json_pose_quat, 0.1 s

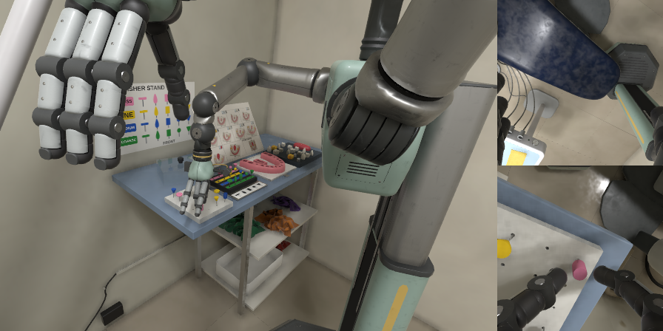R 472 -18 66, -2 10 -99, -8 99 10, 23, tips 0 -21 145, 23 102 129, 0 20 146, -23 102 129. L 319 461 457, 0 0 -100, 0 -100 0, 126, tips 0 76 145, 23 -74 147, 0 -74 147, -23 -74 147. Base. Camera 164 676 520, 21 -90 -39, -97 -25 7
{"right": {"position": [0.472, -0.018, 0.066], "rotation": [0.010, 0.040, -0.998, -0.051], "gripper": 0.023, "thumb": [0.000, -0.021, 0.145], "index": [0.023, 0.102, 0.129], "middle": [0.000, 0.020, 0.146], "ring": [-0.023, 0.102, 0.129]}, "left": {"position": [0.319, 0.461, 0.457], "rotation": [0.001, 1.000, 0.000, -0.001], "gripper": 0.126, "thumb": [0.000, 0.076, 0.145], "index": [0.023, -0.074, 0.147], "middle": [0.000, -0.074, 0.147], "ring": [-0.023, -0.074, 0.147]}, "base": [0.000, 0.000, 0.000]}

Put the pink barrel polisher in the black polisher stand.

{"right": {"position": [0.473, -0.017, 0.057], "rotation": [0.007, 0.040, -0.998, -0.052], "gripper": 0.024, "ring": [-0.023, 0.103, 0.129]}, "left": {"rotation": [0.001, 1.000, 0.000, 0.000]}}
